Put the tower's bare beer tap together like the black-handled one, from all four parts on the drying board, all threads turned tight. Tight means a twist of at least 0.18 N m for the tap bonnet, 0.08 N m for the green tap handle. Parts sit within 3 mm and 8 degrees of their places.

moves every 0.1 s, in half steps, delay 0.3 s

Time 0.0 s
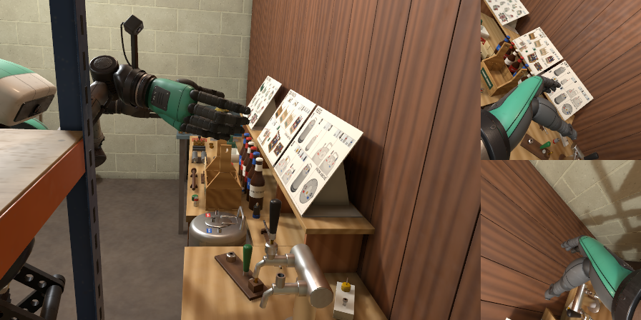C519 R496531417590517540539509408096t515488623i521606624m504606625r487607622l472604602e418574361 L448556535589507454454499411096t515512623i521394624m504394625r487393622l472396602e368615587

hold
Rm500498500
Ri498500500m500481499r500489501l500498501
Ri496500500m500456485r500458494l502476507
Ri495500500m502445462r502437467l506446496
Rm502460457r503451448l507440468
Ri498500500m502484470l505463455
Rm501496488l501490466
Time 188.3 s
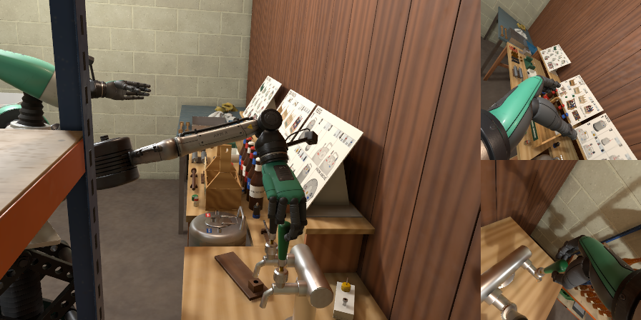C519 R529594427500600500535500406028t516525624i524567625m507570625r491540562l479539556e439567430 L411556615599507492492499400096t515512623i521394624m504394625r487393622l472396602e318615632

R501502501500396500500
R499502499500396500500
R499500499501394499500
R499500499501398499500t500502500i500497500m500498500
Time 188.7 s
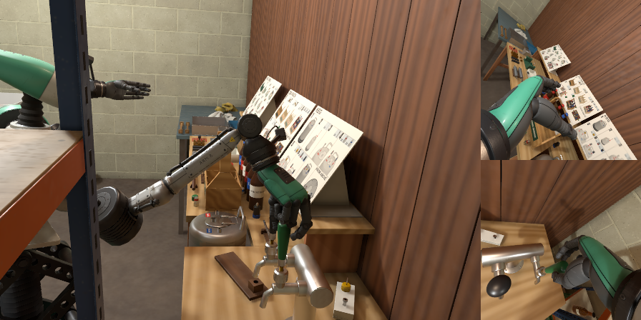C519 R529594427500600501586501449029t515524624i524569626m507569625r490540566l478539559e440596426 L411556614599507492492499400096t515512623i521394624m504394625r487393622l472396602e318615632

R500498497500430497500t500505500i500494500m500495500
R499498499501468499500i500494500m500495500
R499498501500494500500t500504500m500495500
R500498500500510500500t500503499i500498499m500498499
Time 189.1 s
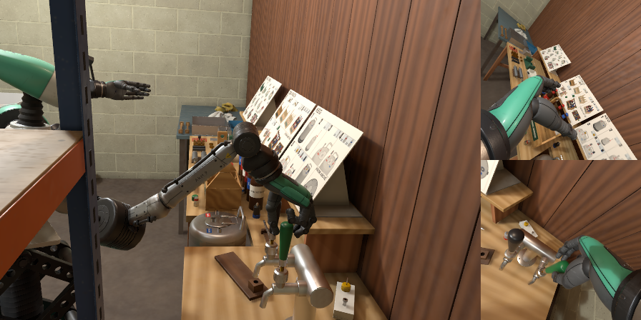C519 R529595427499600500598501522028t515525624i524568626m507568625r490540566l478539559e441598426 L411556614599507492492499400096t515512623i521394624m504394625r487393622l472396602e318615632

R500500500500544500500t501509498i499497499m500496498r500500498l501500498
R500500500499580501500t501514496i499495498m499494497r500500497
R500500500499600501500m499493497r500500497l501500497
R497498500497606500500t501513496i499494498m499491497r500500497
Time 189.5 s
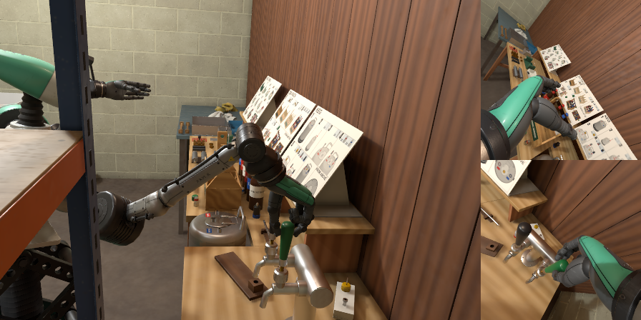C519 R529594427500600500595500533021t515527625i524562625m507565626r490540566l478539559e441596426 L411556615599507492492499400096t515512623i521394624m504394625r487393622l472396602e318615632

R499498501497604500500r500500497l501500498
R500496500497602500500r500500497l500500498
R497496494497598500500m500492497r500500497l500500498e475346485
R494496487500596500500e484328518
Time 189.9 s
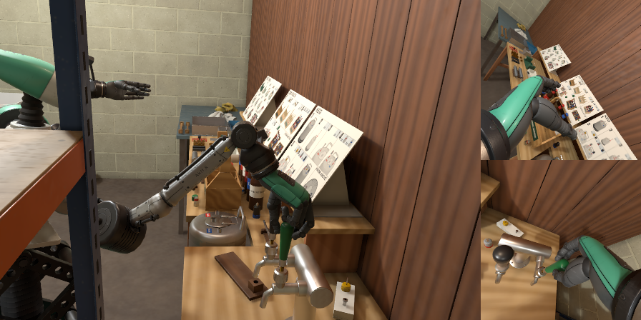C519 R529595427500600501595501469018t515530624i523561625m506565625r490540562l479540556e441601427 L411556614599507492492499400096t515512623i521394624m504394625r487393622l472396602e318615632

R497494497500576497500t500507499i500497500m500496499r500500499e504370545
R500494500500544497500t499500500i499500500m499500500r500500501l500500501
R500494500t499499500i500501500m500501500
R500496500501498501500t500499500i500502500m500502500
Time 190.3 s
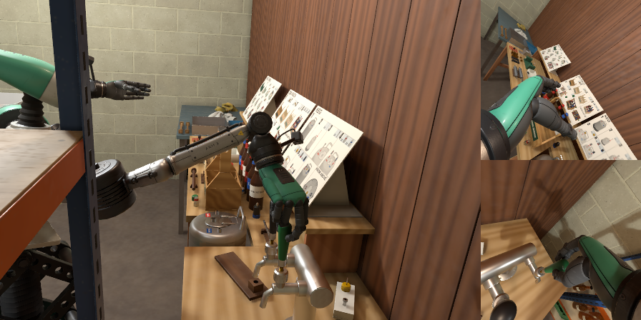C519 R529595426499600500552500414018t516529624i523561625m506565625r490540559l479540554e438574426 L411556614599507492492499400096t515512623i521394624m504394625r487393622l472396602e319615632

R499498499501472501500t500499500i500502500e491534476
R499502501501438501500t500498500i500503500m500503500e492602453
R501504507503412500500
R504502507501398499500e523666501
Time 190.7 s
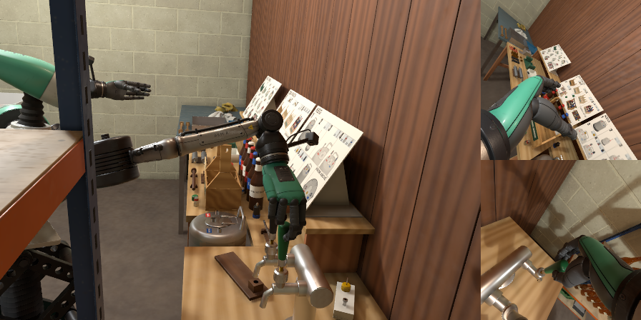C519 R529595427500600500535500406022t515527624i523562625m506567626r490540560l478540555e439566431 L411556614599507492492499400096t515512623i521394624m504394625r487393622l472396602e319615632

R504502507500394500500i500503500r500500502l501500502e519622521
R499506499500396500500l501499502e508568515
R497500500501394499500i500503500r500500502l501499502
R497500500501394499500r500500502l500500502
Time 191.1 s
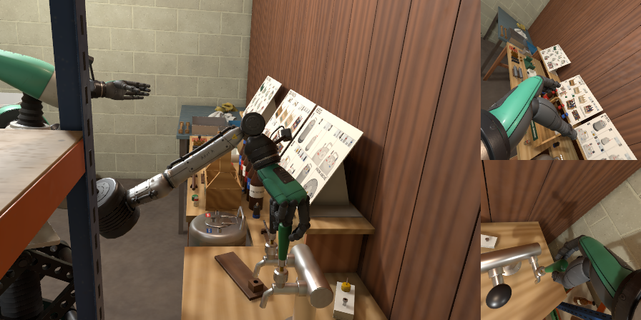C519 R529594427500600501580501439027t515525624i523565625m506569626r490540560l478540555e440592425 L411556614599507492492499400096t515512623i521394624m504394625r487393622l472396602e319615632

R499498499500410497500t500505500i500496500m501494499r500500504l500500503
R500498497500446497500i500496500
R501498499501478499500t500505500i500496500m500494499
R500498500500498500500t500502499i500501500m500499499
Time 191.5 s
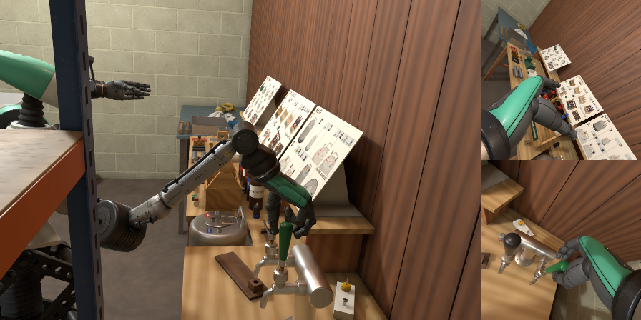C519 R529595427499600500599501511029t515525624i523568625m506570626r490540563l479539557e441600427 L411556615599507492492499400096t515512623i521394624m504394625r487393622l472396602e319615632

R500500500500522500500t500507498i500499500m500497499r500501499l500500499
R500500500500560500500t501512497i500496499m500494498r500500497l500500497
R500500500499590501500t501513496i500494498m499492497l501500497
R499498501499604501500t500513497m499490497r500500497
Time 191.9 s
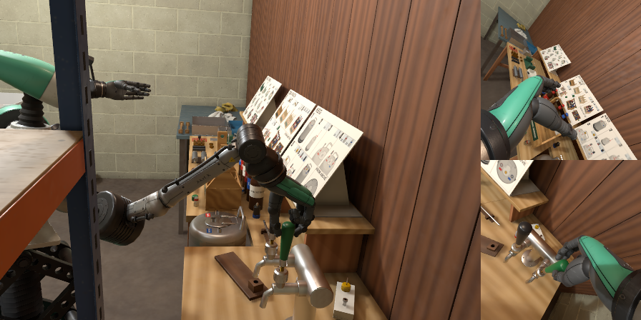C519 R529595426500600500594500535022t515528625i523564625m506566626r490540566l479539560e441595426 L411556614599507492492499400096t515512623i521394624m504394625r487393622l472396602e319615632

R499498501497606500500r500500497l501501497
R499496501497600500500
R499496499497596500500i499498500m500490496r500500497l500500498e480384478 Le499500499
R498498491500594500500r500500497l500500498
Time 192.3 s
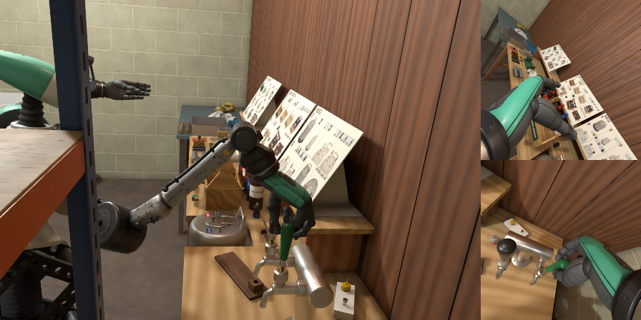C519 R529595427500600501598500480018t516531624i524562624m506566626r491540563l479539557e441601427 L411556614599507492492499400096t515512623i521394624m504394625r487393622l472396602e319615632

R496496490500592500500t500510497m500491497e487332531
R497494497500566500500t500505499i500499500m500497499r500500501l500501500e505390547
R500494500499534499500t499500500i500500499m499501500l500500501
R499494499501512499500t500499500i500501500m499501500
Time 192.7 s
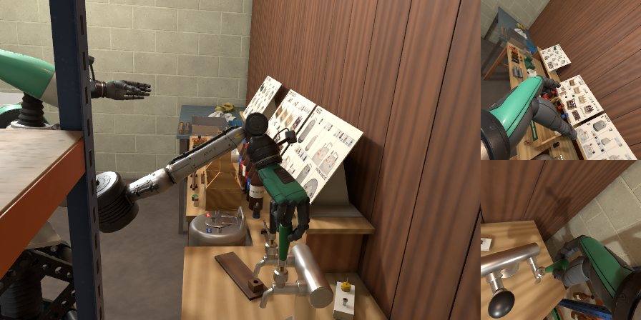C519 R529595426500600500561500421018t516530624i523562624m506566626r491540559l479539554e438580424 L411556614599507492492499400096t515512623i521394624m504394625r487393622l472396602e319615632

R497496497t501499500i500502500m499501500
Rt501499500i500503500m500502500
Rt500498500i500504500m500503500
hold
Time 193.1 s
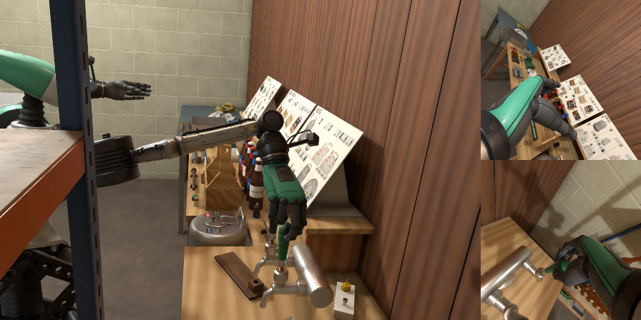C519 R529595427500600500534500406021t515528625i523562624m506568626r491540560l479540554e439566431 L411556615599507492492499400096t515512623i521394624m504394625r487393622l472396602e319615632

Ri500501500
Rt500499499m500500499r500500502l500500502
R497500500500498500500i500501500m500499499r500500503l501499502
R499500501500492500500t500499500i500502501r499501503l501499503
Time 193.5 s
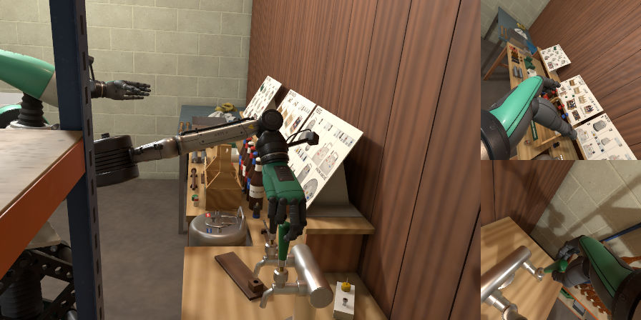C519 R529595427500600500534500406026t516526625i524566624m506570626r491540560l479540554e439566431 L411556614599507492492499400096t515512623i521394624m504394625r487393622l472396602e319615632

R500502500501462501500r499500503l500500502e492552467
R501502501501428501500l500500502e495622453
R503502506503406500500i500501500r500500502
R503502506501398499500l500500502e522658509
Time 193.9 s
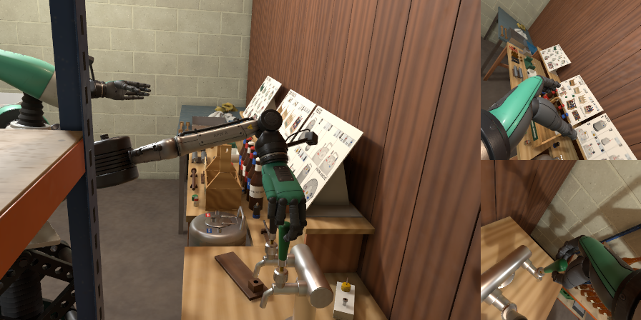C519 R529595427500600500535500406028t515525624i524567624m506570625r491540563l479539556e439567430 L411556614599507492492499400096t515512623i521394624m504394625r487393622l472396602e319615632

R503502506500394500500
R499504499500396500500
R497500500501396499500
R499500499501396499500t500501500
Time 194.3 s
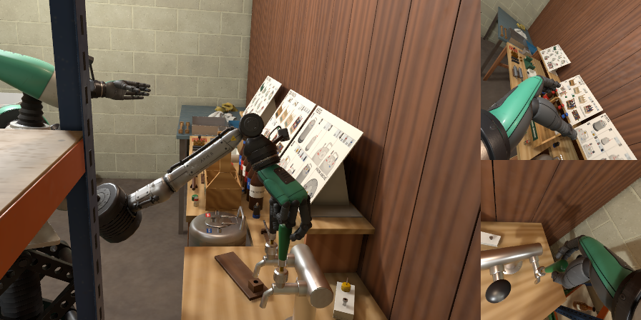C519 R529594427500600501583501444029t515525624i524569625m506570625r490540566l479539559e440595426 L411556614599507492492499400096t515512623i521394624m504394625r487393622l472396602e319615632

R500498497500418497500t500505500i500496500m500495500
R500498497500456497500
R500498500501484499500t500505500i500495500m500495500
R499498501t499500500i500495500m501500500
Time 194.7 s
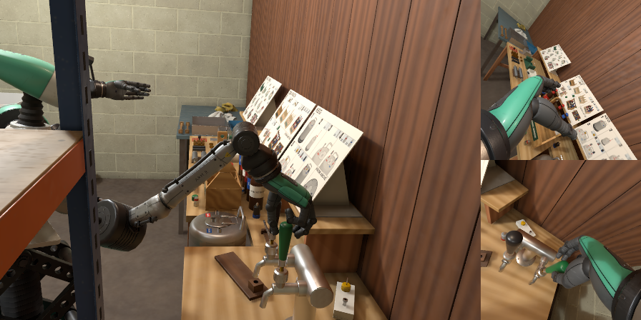C519 R529595427499600500599501516029t515525624i524569625m506570625r490540566l479539560e441599427 L411556615599507492492499400096t515512623i521394624m504394625r487393622l472396602e318615632

Rt500505499i500499500m500497499
Rt500512497i499497499m500494498r500500498l500500498
Rt501519494i499494497m499491496r500500497l501500497
R500500500500506500500m500490496r500500497
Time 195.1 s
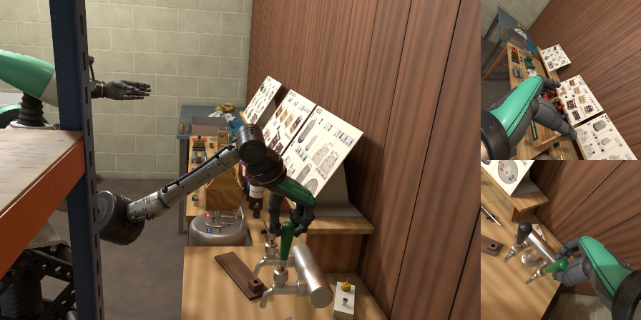C519 R529595427500600500593500536021t516528625i524563625m506566626r490540566l479539560e441595426 L411556615599507492492499400096t515512623i521394624m504394625r487393622l472396602e318615632

R500498500499524501500t501515495i499494498r500500497l501501497
R500498500499540501500t500511497i499496499m500491497r500500497
R499498501500550500500r500500497l500500498
R499500501500552500500r500500497l500500498
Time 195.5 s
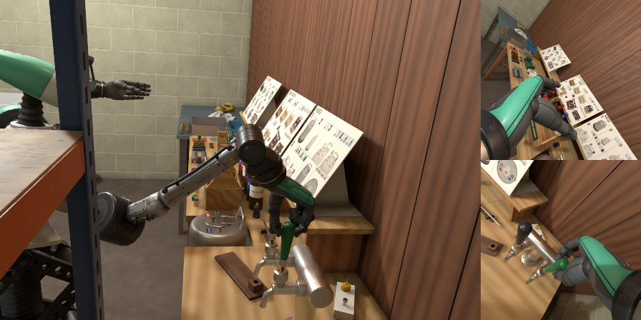C519 R529595426500600500594500535018t516531624i523562624m506566625r490540563l479539557e441596426 L411556614599507492492499400096t515512623i521394624m504394625r487393622l472396602e319615632

R499498499499552501500t502512497l500500498
R499500499497550500500t504513497r500501497l500501498
R499500499497552500500t505515495m499489496l500501498
R500498500500552500500t506517495i500496499
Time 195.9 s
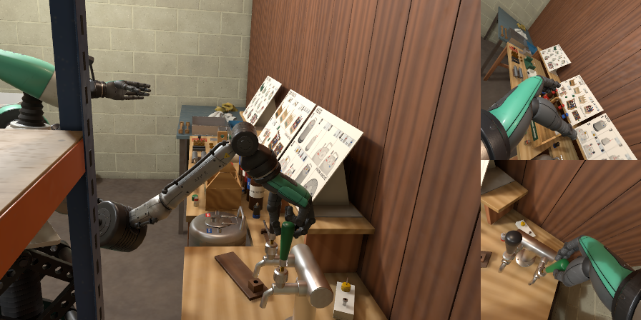C519 R529595427500600501600500502018t513530624i523562624m506566626r490540560l479540554e441601427 L411556615599507492492499400096t515512623i521394624m504394625r487393622l472396602e319615632

R500498497500552500500t505518494m499487495r500501499l500501499
R497498497499548501500
R499498499499536501500r499501499
R499498499500526500500r499501499
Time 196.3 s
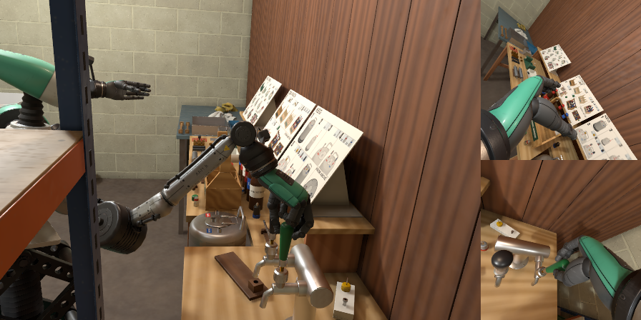C519 R529595427500600500594500466017t514531624i523560624m506566626r490541557l478541552e441601427 L411556615599507492492499400096t515512623i521394624m504394625r487393622l472396602e319615632

R497498497500520500500
R496498496500518500500t500514495i499497499m500486495r500501500
R496498496500516500500
R496496496501516501500
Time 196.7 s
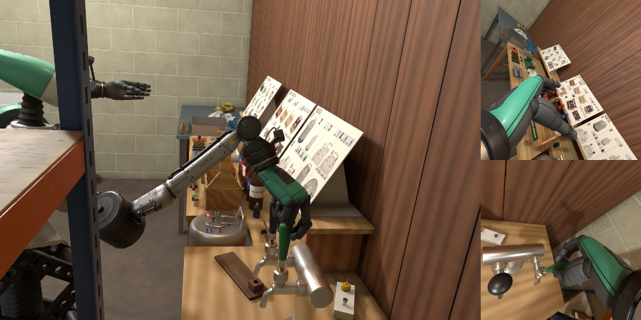C519 R529595427500600500581500442013t518534623i523558623m506566625r490542556l478541551e441596426 L411556615599507492492499400096t515512623i521394624m504394625r487393622l472396602e319615632

R497496494501518501500
R495496494500518500500t498513496m498486494
R495496494500518500500e492464497
R495496494500518500500
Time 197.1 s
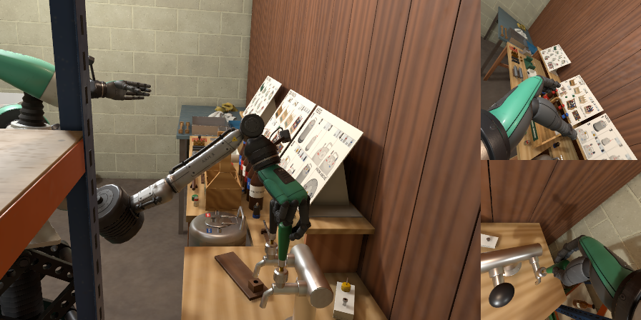C519 R529595427500600500575499433012t518534623i523557623m507566626r490543556l478541551e440591425 L411556615599507492492499400096t515512623i521394624m504394625r487393622l472396602e319615632

R495496494501518501500
R493496493501518501500i500501500
R494498497500496500500
hold
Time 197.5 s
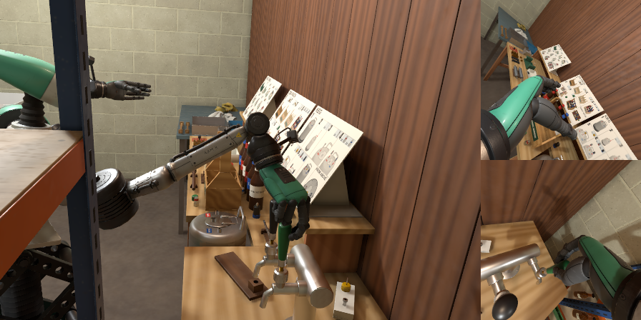C519 R530595427500600500565499424011t517534623i522555623m507566626r490543556l478541551e438583424 L411556615599507492492499400096t515512623i521394624m504394625r487393622l472396602e319615632

hold
R496498496
hold
R497498500500500500500
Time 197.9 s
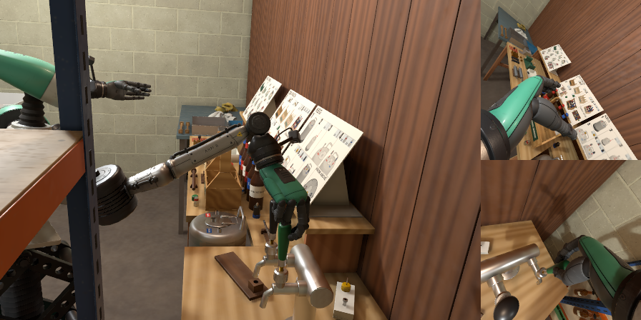C519 R530595427501600500564500423012t517534624i522556623m506566626r490543556l478541551e438582424 L411556615599507492492499400096t515512623i521394624m504394625r487393622l472396602e319615632

hold
Rt499513496i500498500
hold
Rt499511497i500499500m499488496
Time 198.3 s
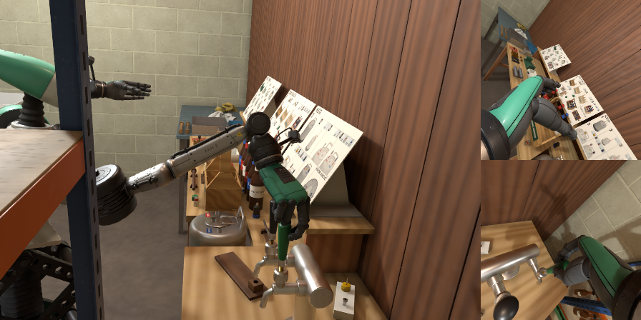C519 R530595428501600500563499423012t517534624i522556623m506566626r490543556l478541551e438581424 L411556615599507492492499400096t515512623i521394624m504394625r487393622l472396602e319615632

R496498496500498500500t500504499i500501500m500496499
R496498496500494500500t501500500i500502500m500501500
R497498497500492500500t500499500i500502500
R497498497501492501500t499499499i500503500m500502499
R496500496501492501500t499498499i500503500m500502499
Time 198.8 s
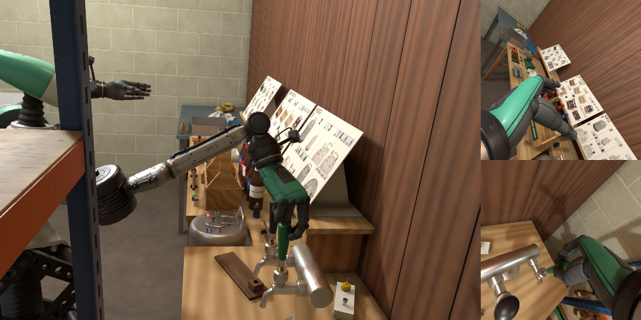C519 R530595428501600500564499423012t516534624i522555623m506566626r490543556l478541551e438582424 L411556615599507492492499400096t515512623i521394624m504394625r487393622l472396602e319615632

R494500497500486500500t499497500i500505501m500504500
R496498501500462500500t499497500m500502501
R499500501499440501500t498498500i501507502m500498500r500498510l501498508
R499502499499450501500m500494500
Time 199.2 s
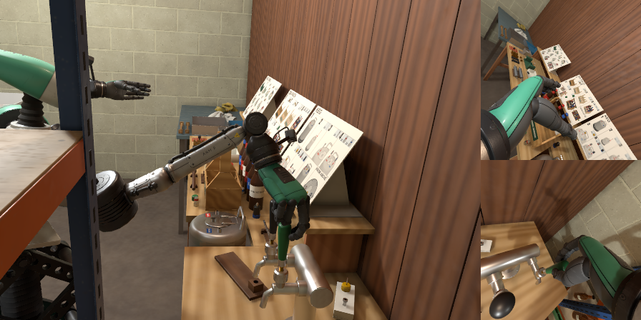C519 R529595427501600500567499426017t517531624i523558623m506568625r490543556l478541551e439586424 L411556614599507492492499400096t515512623i521394624m504394625r487393622l472396602e319615632

R499502499500472500500m500494499
R499498499500490500500t499499501m500494500
Rt500505500i500498500m500498499
Rt501513497i499495499m500496498r500500497l500500498
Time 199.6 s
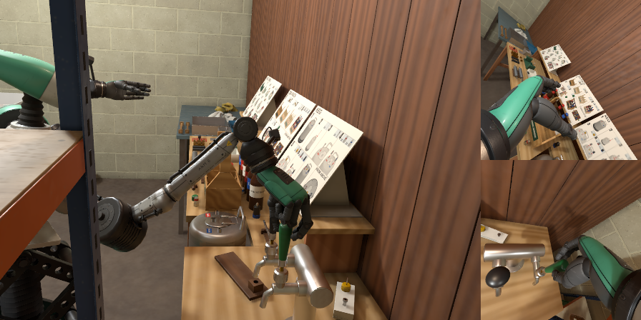C519 R529595426501600500587499451024t516527624i523566625m506567626r490541564l479539557e442600427 L411556614599507492492499400096t515512623i521394624m504394625r487393622l472396602e319615632

Rt501520494i499492498m499493496
Rt501516495r500500497l501500497
R499498501500506500500t500515495i500494498m499488495r500500497
R499498501500516500500m500488496l501501498
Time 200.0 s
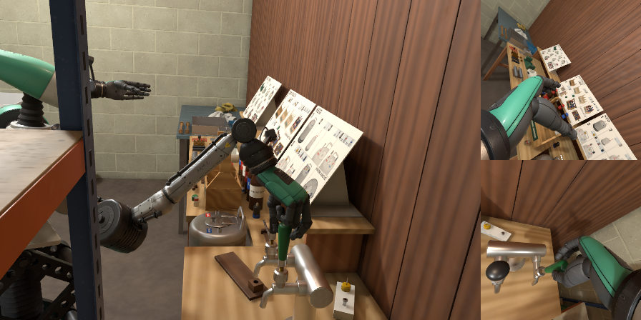C519 R529594426501600500589499455021t516529624i523565625m507566626r490541565l479539559e442601428 L411556615599507492492499400096t515512623i521394624m504394625r487393622l472396602e319615632

R500498500500524500500t499509498i500498500m500491497r500500497l500500498
R500498500500528500500l500500498
R500498500500530500500r500501497l500500498
R499498499500530500500l500501498
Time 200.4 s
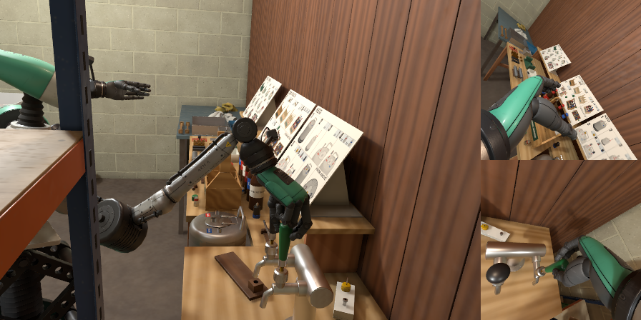C519 R529595426501600500587499451017t516531623i524562624m506566625r490541561l479540555e442600427 L411556614599507492492499400096t515512623i521394624m504394625r487393622l472396602e319615632

R499498499500528500500
R497498497500528500500t501511497r500501498l500501498e480432484 Le500500500
R497498494501530499500t503513496m500490496
R497498497500530500500t503515495i499498499m500489496l500501499
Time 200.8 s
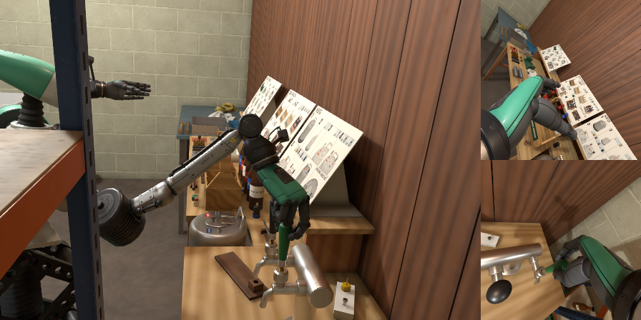C519 R529595427500600500576499436018t515530624i523562624m506566626r490541559l479540553e441594426 L411556614599507492492499400096t515512623i521394624m504394625r487393622l472396602e319615632

R497496497500524500500t504517495i499497499m499488496r499501499
hold
R499498499500498500500t504516495m499487495
hold
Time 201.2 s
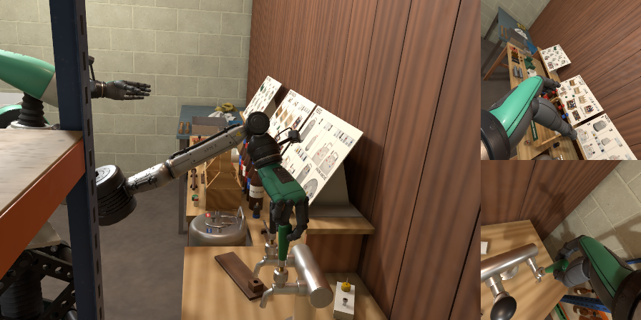C519 R529595427501600500560500420018t514530624i523561624m507567626r490542557l478541551e438580424 L411556615599507492492499400096t515512623i521394624m504394625r487393622l472396602e319615632

hold
hold
hold
R497500497500482500500
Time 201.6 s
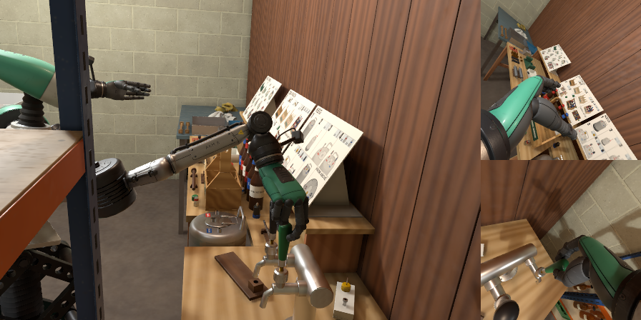C519 R529595427500600500557499418018t514531624i523561624m507567626r489543556l478542551e438578425 L411556615599507492492499400096t515512623i521394624m504394625r487393622l472396602e319615632

R499500501500464500500
R500500503500458500500e521596511 Le500500500
R500500503501458501500
R497500500501458501500
R497500500500460500500
